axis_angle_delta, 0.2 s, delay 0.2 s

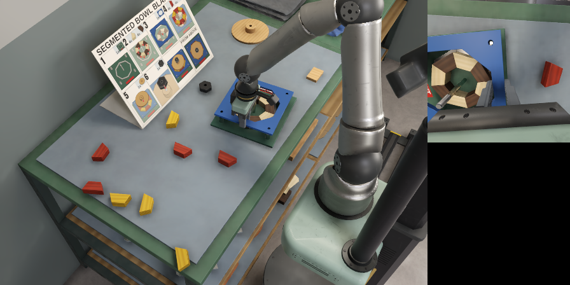R 411 -76 72, 0 -1 -100, -13 99 -1, 23. Camera -18 739 1162, 34 -50 -80, -84 -55 -1

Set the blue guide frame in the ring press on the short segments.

position: 0.0 0.0 -1.0; rotation: -0.96 -0.27 0.05 0.3; gripper: 0.1
